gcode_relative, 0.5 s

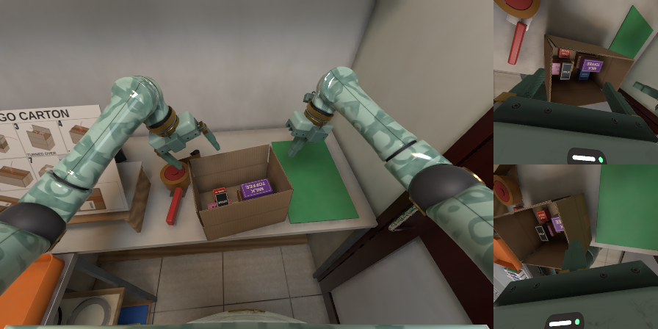R 535 -132 227, -10 35 -93, 24 -90 -36, 0. L 498 135 253, 10 -37 -92, 24 -89 38, 110. Base. Head 0 50. Camera 105 0 689, 64 0 -77, 0 -100 0

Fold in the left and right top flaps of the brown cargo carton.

T1 G91 G1 X-9.9 Y22.6 Z-55.4 A0.0 B0.2 C-0.5 S0.0
T2 G91 G1 X1.2 Y-14.3 Z-60.7
